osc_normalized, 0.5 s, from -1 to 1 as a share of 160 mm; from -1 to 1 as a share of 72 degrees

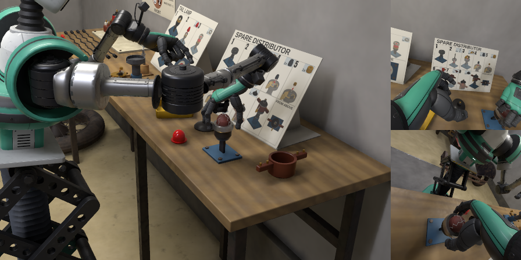R 509 -214 96, 1 -2 -100, -85 53 -2, 65, tips 15 6 124, 24 87 125, 6 87 126, -10 40 65, -22 40 59. L 487 23 217, 25 -71 -66, -94 -33 0, 49, tips 15 -3 125, 15 -91 125, 6 -43 74, -10 -40 66, -22 -39 60. Base. Camera -123 -1239 646, 42 80 -43, 89 -46 1

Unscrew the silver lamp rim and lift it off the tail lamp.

[-0.007, 0.004, -0.003, 0.004, -0.013, -0.819, -0.34, -0.001, 0.007, 0.000, 0.000, 0.000, 0.000, 0.000, 0.000, 0.000, 0.000, 0.000, 0.000, 0.005, -0.006, 0.004, 0.000, 0.000, 0.000, 0.000, 0.000, 0.000, -0.01, 0.000, 0.000, 0.000, 0.000, 0.000, 0.000, 0.000, 0.000, 0.000, 0.000, 0.000, 0.000, 0.000, 0.000, 0.000, 0.000, 0.000, 0.000]
